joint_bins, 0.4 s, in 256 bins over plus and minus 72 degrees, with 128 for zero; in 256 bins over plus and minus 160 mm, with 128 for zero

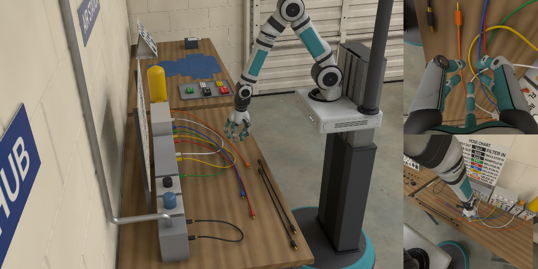R joints 6 24 133 -6 15 42, 468 -49 122, 14 -4 -99, 73 -67 13, 44, tips 0 -30 146, 29 -10 147, 18 24 147, -17 25 147, -28 -9 147. Torso joints 774. Base. Camera 804 1659 1118, -9 -87 -49, -99 13 -5

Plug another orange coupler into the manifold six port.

118 133 127 159 138 157 72 128 128 128 128 128 128 128 128 128 128 128 128 128 128 128 128 128 128 128
